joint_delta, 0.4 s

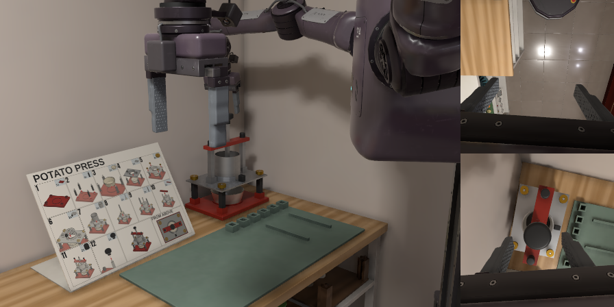R joints 109 53 -135 31 -83 18 -6, 477 -685 342, -8 -22 -97, -95 30 1, 70. L joints 167 51 -144 123 -81 41 -165, 377 277 482, 0 0 -100, -78 62 0, 110. Torso joints 927. Base. Camera 232 876 615, 14 -96 -26, -99 -14 -1

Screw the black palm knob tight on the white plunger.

R547558506599528448444497 L502501501502499500501500 B500500500
